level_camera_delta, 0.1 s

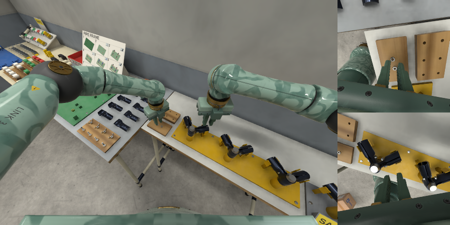R 158 423 304, 0 100 0, 100 0 1, 15. L -55 539 393, 1 100 0, 80 -1 60, 16. Base. Head 0 50. Camera 587, 0 77 64, 100 0 0

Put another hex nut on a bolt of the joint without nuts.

R500500500 L495513501500499500500 B500500500
